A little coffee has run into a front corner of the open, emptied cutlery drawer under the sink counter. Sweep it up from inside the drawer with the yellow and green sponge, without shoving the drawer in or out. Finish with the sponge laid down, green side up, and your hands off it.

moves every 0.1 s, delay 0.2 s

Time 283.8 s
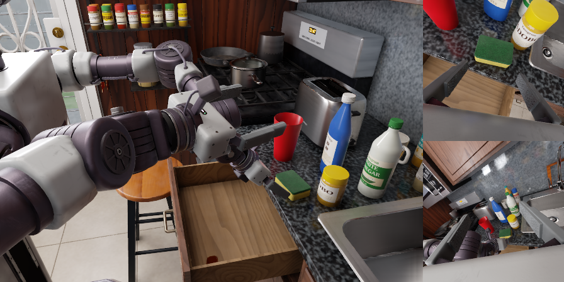C532 R520553364580507560557525422104e447538259 L544636412564572527538500408104e472557440

L514509508
L514503506
L515500507
L516500508
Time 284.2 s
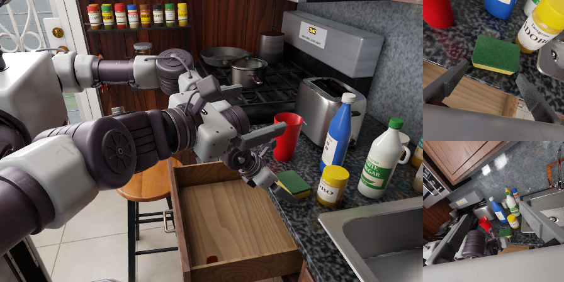C532 R520553364580507560557525422104e447538259 L550642415564571528539500408104e472563440

L516499508
L514499507
L508498504
hold
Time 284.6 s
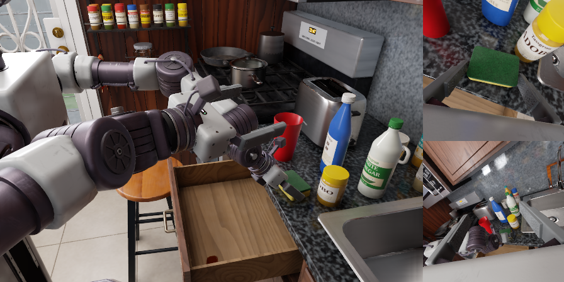C532 R520553364580507560557525422104e447538259 L557642418564571528539500408104e472564438

L499498501
L498499501500500500471
hold
hold
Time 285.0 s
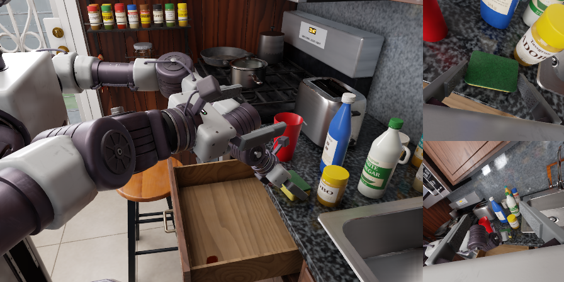C532 R520553364580507560557525422104e447538259 L559642419565571527539500408104e472564438

hold
hold
hold
hold
